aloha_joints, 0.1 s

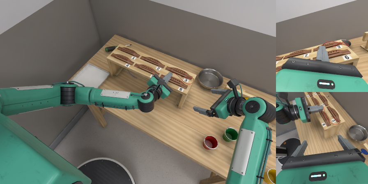R joints 27 43 -9 95 86 -86 123, 621 -329 255, 26 69 -68, 96 -29 7, 110. L joints 43 0 -72 80 -39 -66 58, 697 -131 215, 99 -9 -13, -13 -91 -39, 0. Torso joints 755. Camera 183 -281 871, 45 30 -84, 52 -86 -3
[0.752, 0.001, -1.250, 1.401, -0.680, -1.151, 1.009, 0.00, 0.472, 0.742, -0.152, 1.652, 1.496, -1.502, 2.142, 1.00, 0.755]

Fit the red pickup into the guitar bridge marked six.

[0.730, 0.010, -1.264, 1.383, -0.789, -1.116, 1.126, 0.00, 0.472, 0.742, -0.152, 1.652, 1.496, -1.502, 2.142, 1.00, 0.755]
